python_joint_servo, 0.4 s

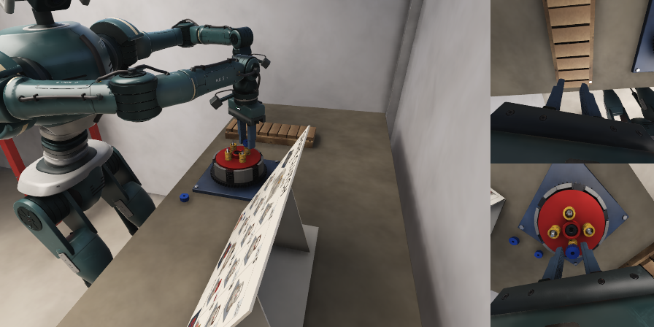R joints 90 -12 -92 55 91 -88 -166, 488 120 114, 0 0 -100, -79 61 0, 32. L joints 84 79 -81 110 90 -94 13, 395 394 138, 0 0 -100, -31 -95 0, 30. Torso joints 419. Base. Camera 723 -650 531, -26 81 -52, 96 28 -3
right.servo_j([1.564, -0.202, -1.605, 0.960, 1.581, -1.541, -2.890])
right.gripper.move(0.032)
left.servo_j([1.459, 1.379, -1.406, 1.918, 1.570, -1.632, 0.225])
left.gripper.move(0.030)
torso.move(0.419)
base.move(0.000, 0.000, 0.000)

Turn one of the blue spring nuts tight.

right.servo_j([1.565, -0.204, -1.606, 0.956, 1.583, -1.543, -2.239])
right.gripper.move(0.000)
left.servo_j([1.460, 1.379, -1.405, 1.918, 1.571, -1.634, 0.225])
